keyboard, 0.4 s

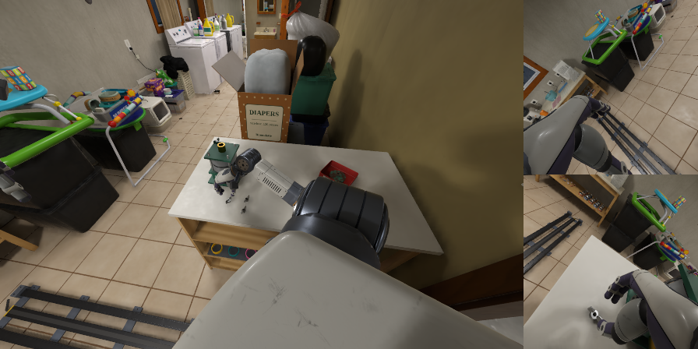R -151 596 473, 0 100 0, -97 0 26, 35, tips 15 22 125, 24 71 125, 6 72 126, -10 40 66, -21 39 60. L -487 255 225, 0 100 0, 85 0 -52, 96, tips 15 12 123, 21 -106 124, 4 -106 125, -13 -107 122, -28 -104 102. Base. Head -58 46. Camera 661, 0 72 70, 100 0 0

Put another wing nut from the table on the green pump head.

R> d1 f3 s1 x1
